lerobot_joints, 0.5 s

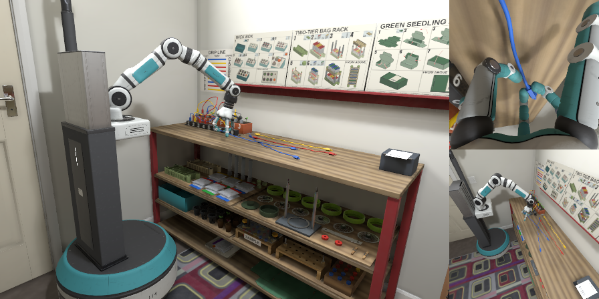R joints 24 42 84 7 68 -159, 584 -186 822, -18 20 -96, -64 72 26, 23, tips 0 -19 132, 112 -36 130, 13 16 134, -12 16 134, -113 -37 129. Torso joints 563. Base. Camera -622 -1312 1173, 71 65 -27, 68 -74 2
{"j1.pos": 23.6, "j2.pos": 41.9, "j3.pos": 83.8, "j4.pos": 7.5, "j5.pos": 68.5, "j6.pos": -158.9, "grip.pos": 15, "thumb_x.pos": 0.0, "thumb_y.pos": -18.5, "thumb_z.pos": 132.5, "index_x.pos": 111.5, "index_y.pos": -36.2, "index_z.pos": 130.5, "middle_x.pos": 12.8, "middle_y.pos": 16.1, "middle_z.pos": 133.8, "ring_x.pos": -12.2, "ring_y.pos": 16.0, "ring_z.pos": 133.7, "little_x.pos": -113.0, "little_y.pos": -36.6, "little_z.pos": 129.0, "t1.pos": 562.9, "forward.pos": 0.0, "left.pos": 0.0, "turn_left.pos": 0.0}

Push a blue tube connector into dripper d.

{"j1.pos": 23.8, "j2.pos": 41.6, "j3.pos": 81.7, "j4.pos": 7.8, "j5.pos": 72.5, "j6.pos": -159.0, "grip.pos": 5, "thumb_x.pos": 0.0, "thumb_y.pos": -17.5, "thumb_z.pos": 132.1, "index_x.pos": 112.8, "index_y.pos": -36.5, "index_z.pos": 129.4, "middle_x.pos": -1.8, "middle_y.pos": 12.0, "middle_z.pos": 125.7, "ring_x.pos": 2.0, "ring_y.pos": 13.5, "ring_z.pos": 126.8, "little_x.pos": -112.5, "little_y.pos": -36.9, "little_z.pos": 129.1, "t1.pos": 562.9, "forward.pos": -0.2, "left.pos": -0.1, "turn_left.pos": 0.0}
